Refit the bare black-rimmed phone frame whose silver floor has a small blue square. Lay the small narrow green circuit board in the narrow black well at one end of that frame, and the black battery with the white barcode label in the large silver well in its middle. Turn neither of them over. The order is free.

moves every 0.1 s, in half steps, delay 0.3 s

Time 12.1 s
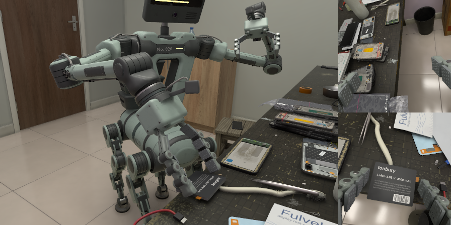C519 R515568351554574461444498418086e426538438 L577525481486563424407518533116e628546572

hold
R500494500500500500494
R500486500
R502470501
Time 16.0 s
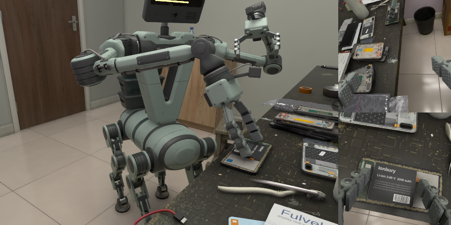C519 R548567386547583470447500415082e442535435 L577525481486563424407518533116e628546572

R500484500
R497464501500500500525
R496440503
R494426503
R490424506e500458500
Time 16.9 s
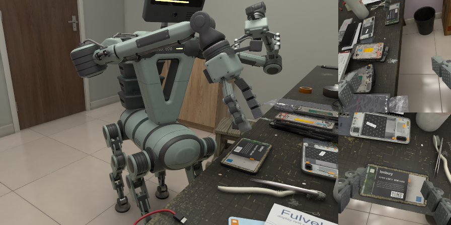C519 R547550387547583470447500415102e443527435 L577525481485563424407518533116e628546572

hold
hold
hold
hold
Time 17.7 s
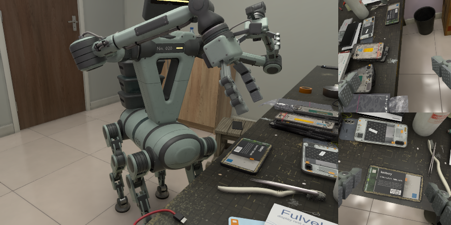C519 R546544387547583470447500415107e443524435 L577525481486563424407518533116e628545572

hold
hold
hold
hold
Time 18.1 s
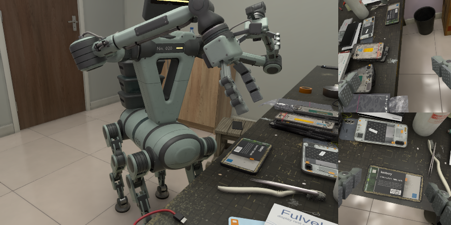C519 R546544388547583470447500415107e443524435 L577525481486563424407518533116e628545572

done
